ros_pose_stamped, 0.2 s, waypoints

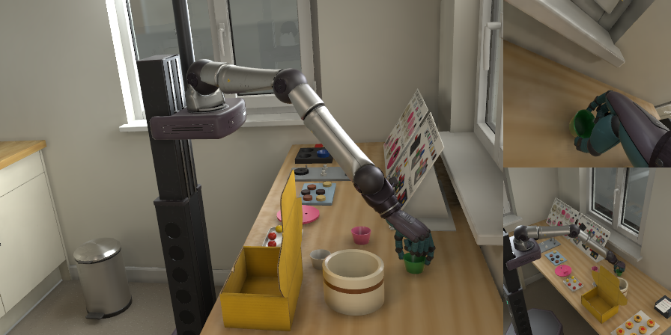R 715 -319 38, 0 0 -100, 94 -33 0, 33, tips 15 14 124, 16 80 125, 6 44 71, -10 40 62, -21 40 56. Base. Camera 692 -1523 719, -30 90 -32, 96 28 -10
pose: {position: {x: 0.7151, y: -0.3195, z: 0.0382}, orientation: {x: -0.815, y: -0.579, z: -0.002, w: 0.000}}
gripper: {position: 0.0325}
thumb: {thumb_x: 0.0153, thumb_y: 0.0145, thumb_z: 0.1243}
index: {index_x: 0.0155, index_y: 0.0804, index_z: 0.1255}
middle: {middle_x: 0.0064, middle_y: 0.0436, middle_z: 0.0706}
ring: {ring_x: -0.0101, ring_y: 0.0402, ring_z: 0.0625}
little: {little_x: -0.0210, little_y: 0.0397, little_z: 0.0563}
base: {forward: 0.0000, left: 0.0000, turn_left: 0.000}

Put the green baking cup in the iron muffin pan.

pose: {position: {x: 0.6971, y: -0.2935, z: 0.0982}, orientation: {x: -0.814, y: -0.581, z: -0.002, w: 0.001}}
gripper: {position: 0.0175}
thumb: {thumb_x: 0.0153, thumb_y: 0.0217, thumb_z: 0.1234}
index: {index_x: 0.0154, index_y: 0.0724, index_z: 0.1247}
middle: {middle_x: 0.0064, middle_y: 0.0437, middle_z: 0.0655}
ring: {ring_x: -0.0101, ring_y: 0.0406, ring_z: 0.0587}
little: {little_x: -0.0213, little_y: 0.0407, little_z: 0.0531}
base: {forward: 0.0000, left: -0.0004, turn_left: 0.000}
